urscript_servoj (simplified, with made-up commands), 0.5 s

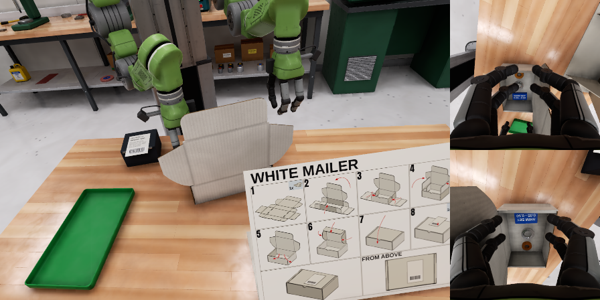R joints -12 -11 32 98 106 164 -56, 421 -124 163, 1 0 -100, -99 11 -1, 74, tips 18 -45 147, 18 45 147, -18 46 147, -18 -45 147. L joints -6 -20 80 54 117 151 -64, 478 156 236, 0 1 -100, 99 -12 -1, 22, tips 19 19 146, 18 -19 145, -18 -18 145, -18 18 146. Torso joints 823. Base. Camera 999 -190 601, -74 23 -63, 38 92 -10
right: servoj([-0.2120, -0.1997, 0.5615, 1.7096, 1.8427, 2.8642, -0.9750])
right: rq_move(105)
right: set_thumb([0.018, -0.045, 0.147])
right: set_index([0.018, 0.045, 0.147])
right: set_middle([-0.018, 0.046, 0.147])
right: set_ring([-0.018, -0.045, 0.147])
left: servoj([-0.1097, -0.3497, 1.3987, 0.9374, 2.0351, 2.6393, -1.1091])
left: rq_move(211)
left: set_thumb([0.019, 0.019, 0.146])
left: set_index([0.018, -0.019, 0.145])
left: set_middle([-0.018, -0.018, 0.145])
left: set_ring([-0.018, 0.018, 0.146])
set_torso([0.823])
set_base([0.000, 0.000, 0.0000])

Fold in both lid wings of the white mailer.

right: servoj([-0.0549, -0.3792, 1.2642, 1.1817, 1.8341, 2.8750, -1.1327])
right: rq_move(171)
right: set_thumb([0.018, -0.031, 0.147])
right: set_index([0.018, 0.023, 0.147])
right: set_middle([-0.018, 0.023, 0.147])
right: set_ring([-0.018, -0.023, 0.147])
left: servoj([-0.1508, -0.0780, 1.2256, 0.8264, 2.0856, 2.5906, -1.0267])
left: rq_move(210)
left: set_index([0.018, -0.019, 0.146])
left: set_middle([-0.018, -0.019, 0.146])
left: set_ring([-0.018, 0.019, 0.146])
